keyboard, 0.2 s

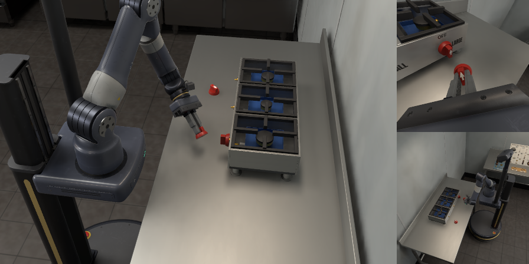R -4 1008 1119, 47 58 -67, -60 -34 -72, 12. Base. Camera 1095, 0 67 74, 100 0 0

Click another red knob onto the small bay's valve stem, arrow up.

> d21 r4 w28 k4 q9 l12 x12
